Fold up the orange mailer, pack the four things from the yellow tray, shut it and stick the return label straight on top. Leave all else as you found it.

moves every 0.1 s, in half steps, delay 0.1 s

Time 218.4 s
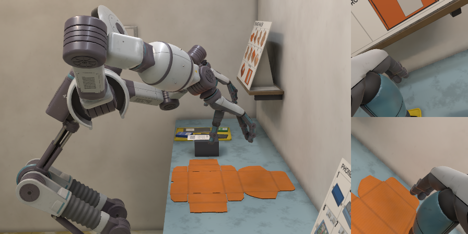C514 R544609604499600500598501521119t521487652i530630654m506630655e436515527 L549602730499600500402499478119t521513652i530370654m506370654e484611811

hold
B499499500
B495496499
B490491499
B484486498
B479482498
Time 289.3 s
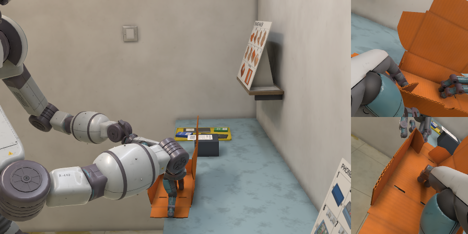C514 R491657572503600501512498599119t520455630i530659630m506660631e403598476 L473646631520558421403500475021t521465653i521402654m509445591e337611723

Rm502490507 Lt500498500
Lt500498500
Rt502502502 Lt500498500
Lt500498500
Rm501490506 Lt500498500
Rt503502501 Lt500498500
Lt499498500
Lt499498500
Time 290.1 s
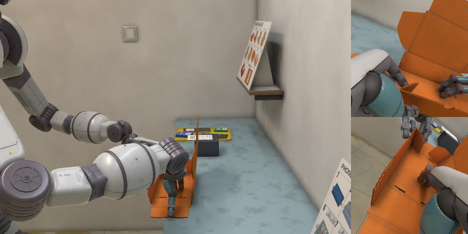C514 R491657572503600501511498599119t521456630i530659630m506660631e403598476 L473646631520558421403500475016t522460653i521402654m509445591e337611723

Lt500498500
Lt500498500
Rm502491506 Lt500498500
Lt500498500
Lt500498500
Lt500498500
Lt500498500
Rt503501501m502492507 Lt500498500
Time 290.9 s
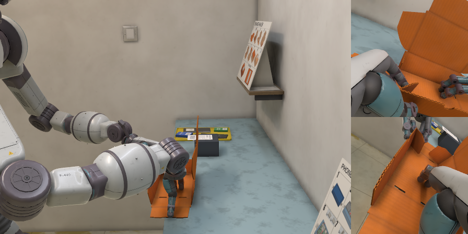C514 R491657572503600501511499599119t521456630i530659630m506660631e403598476 L473646631520558421403500475011t522455653i521402654m509445591e337611723

Lt500498500
Lt500498500
Lt500498500
Lt499498500
Rm501492506 Lt499498500
Rt502501500 Lt500497500
Lt500500499i500502500
Lt501495498i501508500m500501500
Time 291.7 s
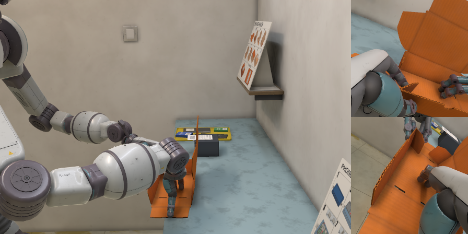C514 R491657572503600501511498599119t522456630i530659630m506660632e403598476 L473646631520558421403500475007t521451653i521402654m509445591e337611723

Rt502500500m502492505 Lt502490496i502513499m500500496
Lt502488496i502513499
Lt501487496m500500496
Li500506499m500500496
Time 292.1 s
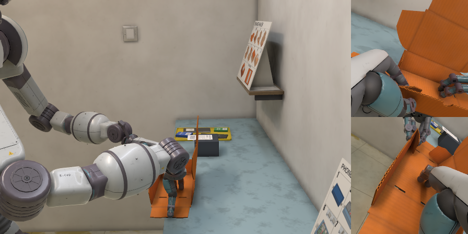C514 R491657572503600501511499599119t521456630i530659630m506660631e403598476 L473646630520558421403499475000t522445651i523413654m509444587e338612723

Lt500491497i500505499
Lt500492497i500505499m500500496
Rm502493506
L504502499t500494499i500503500m500500498
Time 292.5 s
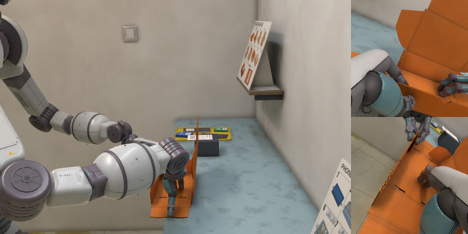C514 R491657572503600501511499599119t521456630i530659630m506660631e403598476 L473646630520558421403499475000t522442650i523417653m509444582e338612723

L507494507t500499500i500501500m500500501
Rt502500500 L510488518t500501500i500499500m500500502
L512486535499500498500t501501499
L516486552t501500499i500499500
